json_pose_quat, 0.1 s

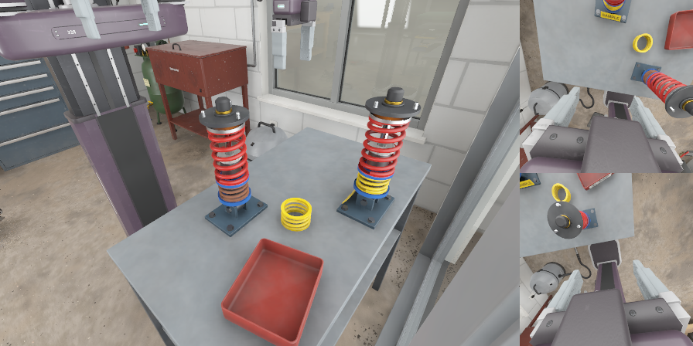R 343 -67 445, 0 0 -100, 0 -100 0, 94. L 456 258 349, 0 0 -100, 0 -100 0, 94. Base. Camera 838 -279 479, -57 59 -57, 74 67 -4
{"right": {"position": [0.343, -0.067, 0.445], "rotation": [0.001, 1.000, 0.000, -0.001], "gripper": 0.094}, "left": {"position": [0.456, 0.258, 0.349], "rotation": [0.000, 1.000, 0.000, -0.001], "gripper": 0.094}, "base": [0.000, 0.000, 0.000]}

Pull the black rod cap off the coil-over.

{"right": {"position": [0.344, -0.068, 0.425]}, "left": {"position": [0.456, 0.258, 0.329]}}
